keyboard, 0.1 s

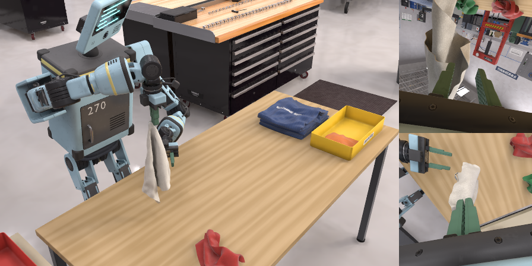R -177 717 1304, -1 100 0, 54 0 -84, 2. L -156 958 1380, 13 3 -99, 99 1 13, 36. Base. Camera 1138, -1 51 86, 100 2 0

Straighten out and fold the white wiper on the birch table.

R> x2 L> d1 f2 s9
